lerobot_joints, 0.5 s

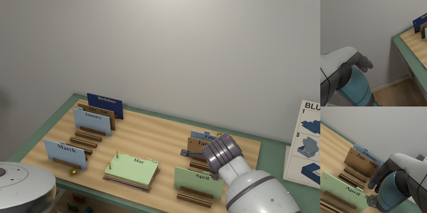R joints 148 92 -91 132 73 -79 49, 588 -434 151, 8 -1 -100, 99 -15 8, 14, tips 21 40 153, 33 75 154, 9 75 154. L joints 87 73 -9 113 77 -101 25, 631 493 243, 0 0 -100, -100 0 0, 119, tips 21 13 152, 30 -130 154, 6 -130 154. Torso joints 277. Base. Camera -190 -407 985, 78 16 -61, 21 -98 1
{"right_j1.pos": 148.3, "right_j2.pos": 92.1, "right_j3.pos": -90.5, "right_j4.pos": 132.1, "right_j5.pos": 72.7, "right_j6.pos": -78.6, "right_j7.pos": 49.0, "right_grip.pos": 12, "right_thumb_x.pos": 21.0, "right_thumb_y.pos": 40.4, "right_thumb_z.pos": 153.2, "right_index_x.pos": 33.3, "right_index_y.pos": 74.7, "right_index_z.pos": 154.1, "right_middle_x.pos": 9.2, "right_middle_y.pos": 75.2, "right_middle_z.pos": 154.3, "left_j1.pos": 86.8, "left_j2.pos": 72.9, "left_j3.pos": -9.0, "left_j4.pos": 113.0, "left_j5.pos": 76.5, "left_j6.pos": -100.9, "left_j7.pos": 25.1, "left_grip.pos": 100, "left_thumb_x.pos": 21.4, "left_thumb_y.pos": 13.5, "left_thumb_z.pos": 151.9, "left_index_x.pos": 29.9, "left_index_y.pos": -129.6, "left_index_z.pos": 153.6, "left_middle_x.pos": 5.8, "left_middle_y.pos": -130.1, "left_middle_z.pos": 154.5, "t1.pos": 276.6, "forward.pos": 0.0, "left.pos": 0.0, "turn_left.pos": 0.0}

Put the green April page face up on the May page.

{"right_j1.pos": 146.4, "right_j2.pos": 93.0, "right_j3.pos": -91.4, "right_j4.pos": 132.9, "right_j5.pos": 70.7, "right_j6.pos": -76.5, "right_j7.pos": 49.6, "right_grip.pos": 12, "right_thumb_x.pos": 21.0, "right_thumb_y.pos": 40.4, "right_thumb_z.pos": 153.2, "right_index_x.pos": 33.3, "right_index_y.pos": 74.7, "right_index_z.pos": 154.1, "right_middle_x.pos": 9.3, "right_middle_y.pos": 75.2, "right_middle_z.pos": 154.3, "left_j1.pos": 86.9, "left_j2.pos": 72.9, "left_j3.pos": -9.1, "left_j4.pos": 113.0, "left_j5.pos": 76.5, "left_j6.pos": -101.0, "left_j7.pos": 25.1, "left_grip.pos": 100, "left_thumb_x.pos": 21.4, "left_thumb_y.pos": 13.5, "left_thumb_z.pos": 151.9, "left_index_x.pos": 29.9, "left_index_y.pos": -129.6, "left_index_z.pos": 153.6, "left_middle_x.pos": 5.8, "left_middle_y.pos": -130.1, "left_middle_z.pos": 154.5, "t1.pos": 276.6, "forward.pos": 0.0, "left.pos": 0.0, "turn_left.pos": 0.0}
